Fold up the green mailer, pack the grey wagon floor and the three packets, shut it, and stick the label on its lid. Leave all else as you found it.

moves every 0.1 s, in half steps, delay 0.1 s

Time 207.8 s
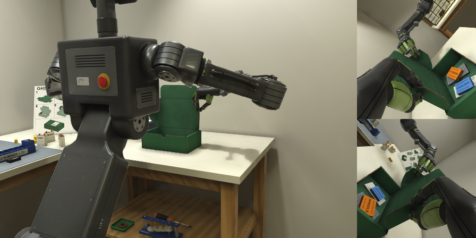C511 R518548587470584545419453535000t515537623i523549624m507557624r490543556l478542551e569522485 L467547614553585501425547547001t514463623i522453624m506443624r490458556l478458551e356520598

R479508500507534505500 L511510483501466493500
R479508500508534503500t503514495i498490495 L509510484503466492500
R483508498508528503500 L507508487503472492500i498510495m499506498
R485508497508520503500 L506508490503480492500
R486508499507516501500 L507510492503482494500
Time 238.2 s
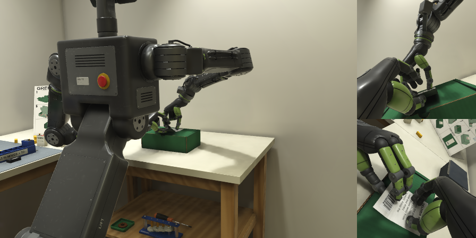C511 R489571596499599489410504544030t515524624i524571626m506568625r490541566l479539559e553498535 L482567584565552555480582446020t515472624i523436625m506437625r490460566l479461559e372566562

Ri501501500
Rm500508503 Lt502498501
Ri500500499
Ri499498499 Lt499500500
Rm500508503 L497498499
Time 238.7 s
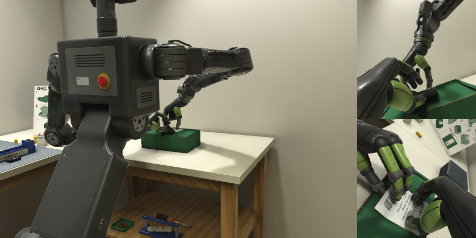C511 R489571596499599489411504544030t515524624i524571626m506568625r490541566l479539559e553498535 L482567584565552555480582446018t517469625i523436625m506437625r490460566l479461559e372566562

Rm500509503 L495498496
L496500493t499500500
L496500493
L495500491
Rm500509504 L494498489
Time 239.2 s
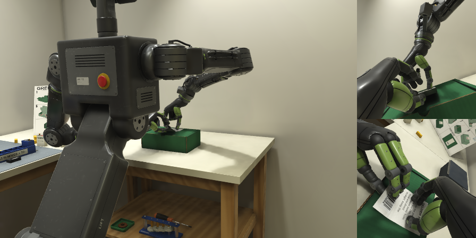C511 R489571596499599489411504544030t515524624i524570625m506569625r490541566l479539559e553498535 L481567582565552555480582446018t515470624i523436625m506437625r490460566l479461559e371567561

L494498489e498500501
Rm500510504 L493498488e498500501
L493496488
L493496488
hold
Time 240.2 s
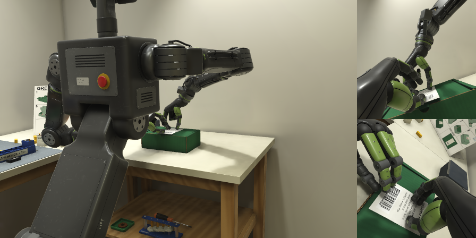C511 R489571596499599489411504544030t515524624i524570625m506569625r490541566l479539559e553498535 L479566578565552555480582446018t515470624i523436625m506437625r490460566l479461559e370567560

L498500501
hold
hold
L500500500
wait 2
Rm501512504 L489484488t500512500i500489500m500488500
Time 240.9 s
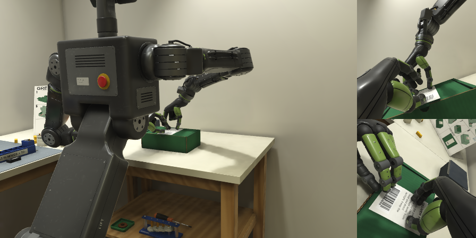C511 R489571596499599489411504544030t515524624i524570625m506569625r490541566l479539559e553498535 L479566578565552555480582446018t515470624i523436625m506437625r490460566l479461559e370567560

R501508497 L478470480501500502500t500516500i500484500m500484500
R504494498 L453470493504496512500i500487500
R505482504 L434476512505494522500
R507482517 L434480528506492528500e450466522
R510488524m499495498 L447484537504494529500e467466531
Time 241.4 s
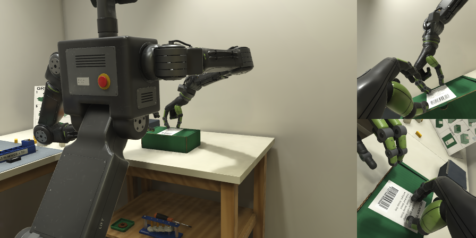C511 R490569597500599488410505544036t515524624i524570625m507580629r490541566l479539559e553497535 L468560578557558559472580448049t515485624i524421625m506421625r490460566l479461559e362563559

R508500516m499490497 L472488549503498523500
R506510506m499491497 L495488559501502515500
R503514501m500495498 L506488562499504512500
R502512499 L500490561498504510500
R502508499 L473490564496506509500
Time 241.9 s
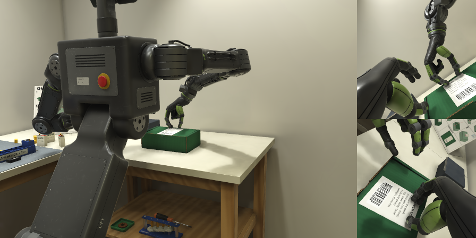C511 R491571600500599488410505544031t515524624i524570625m506570625r490541566l479539559e552499537 L463558594546566559458575449050t515486624i524421625m506421625r490460566l479461559e357555570

R502506499 L445490567495510507500e423396543
R501508497m500500501 L435488566494514506500e415374531
L430488564492514506500e417364514
R504508495 L419488543490518507500e419344493
R506504494499500498500m500502502 L413486519489522508500
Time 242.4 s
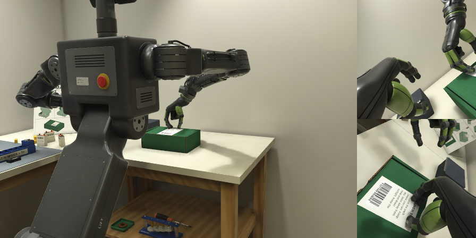C511 R491571601500599489410505544029t515524624i524570625m507567624r490541566l479539559e552499537 L447555611547573550447568449050t515486624i524421625m506421625r490460566l479461559e338527579

R502492487m500503503 L443490503492516506500
R494478476 L481496499
R478478450
R468490431m500499499 L501498497500500500500
R473508444
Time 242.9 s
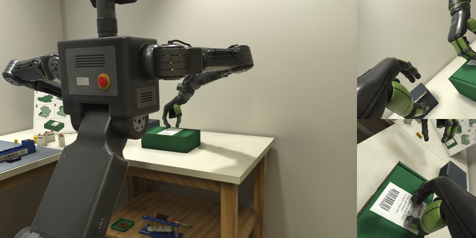C511 R488568593501599488410506544031t515524624i524570625m507570627r490541566l479539559e554496534 L437554613549577541440564452050t515486624i524421625m506421625r490460566l479461559e329503576

R487520471
R496520488
R500512496
hold
R503502496m500502501
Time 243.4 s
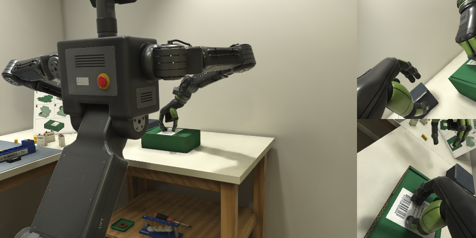C511 R485571588500599489411505544029t515524624i524570625m507567624r490541566l479539559e555495533 L437554613549577541440564452050t515486624i524421625m506421625r490460566l479461559e329503575

R500490491m500503501
R496476484
R489478474
R484490465m500499500
R488508473m500499500
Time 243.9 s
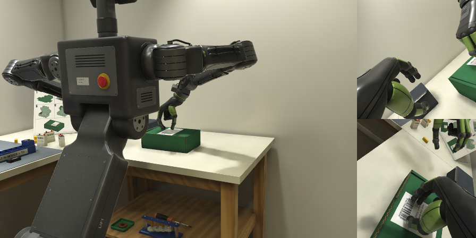C511 R483568583501599488411506544031t515524624i524570625m507570625r490541566l479539559e556492531 L437554613549577541440564452050t515486624i524421625m506421625r490460566l479461559e329503575

R494520485
R499520494
R501512497
hold
R504500498
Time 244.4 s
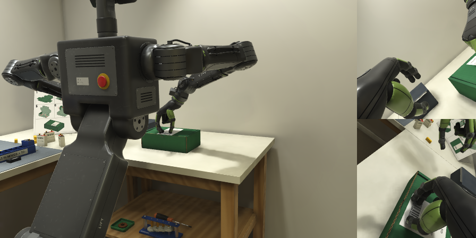C511 R482572581501599489410506544030t515524624i524570625m507568624r490541566l479539559e556493531 L437554613549577541440564452050t515486624i524421625m506421625r490460566l479461559e329503575

R504486498
R508470498m499502501
R525456496502504504500
R545452492504508507500m500500501
R566454488507512510500m500499500
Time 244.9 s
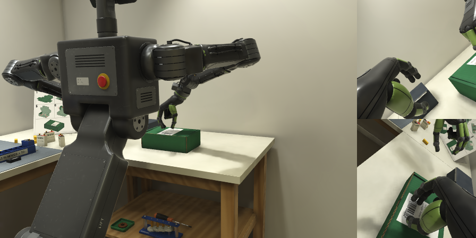C511 R487564581498599490412503547031t515524624i524570625m506570626r490541566l479539559e560490525 L437554613549577541440564452050t515486624i524421625m506421625r490460566l479461559e329503576

R580460485508514511500
R586466484507516512500
R587470481507516512500
R586476475510518511500
R585484469512522510500
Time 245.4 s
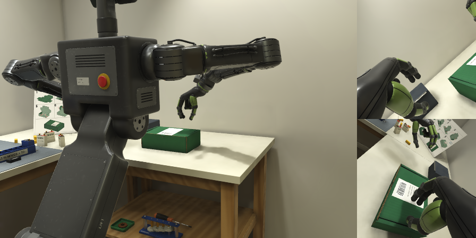C511 R509555577486599499421489560030t515524624i524570625m506569625r490541566l479539559e571493500 L437554613549577541440564452050t515486624i524421625m506421625r490460566l479461559e329503575

R585488464513524507500
R584488462516526505500
R582492463517526502500
R575496463515524503500
R544496477508516503500
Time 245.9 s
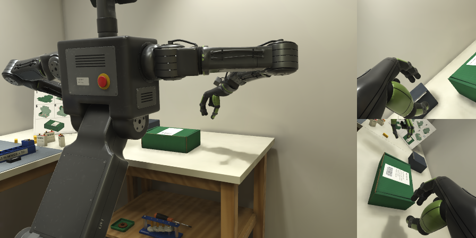C511 R532553568483597517438476574030t515524624i524570625m506569625r490541566l479539559e572497471 L437554612549577541440564452050t515486624i524421625m506421625r490460566l479461559e329503575

R514498493
hold
hold
hold
hold
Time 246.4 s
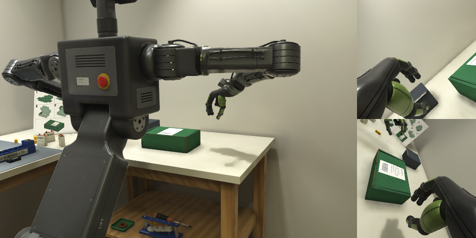C511 R534553567483597518440475576030t515524624i524570625m506569625r490541566l479539559e572497469 L437554612549577541440564452050t515486624i524421625m506421625r490460566l479461559e329503576

hold
R497496499 L500498496
hold
L499498498
hold
hold
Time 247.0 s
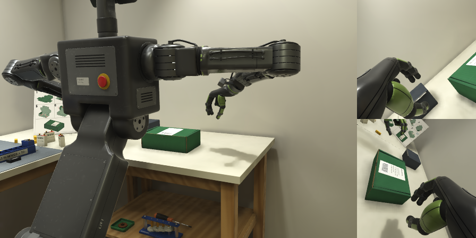C511 R533552567483597518440475576030t515524624i524570625m506569625r490541566l479539559e572497470 L437554612549577541440564452050t515486624i524421625m506421625r490460566l479461559e329503575

hold
hold
hold
hold
hold
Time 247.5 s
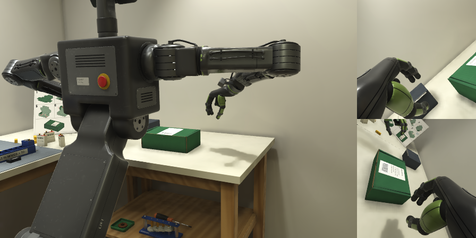C511 R533552567483597518440475576030t515524624i524570625m506569625r490541566l479539559e572497470 L437554612549577541440564452050t515486624i524421625m506421625r490460566l479461559e329503575

done
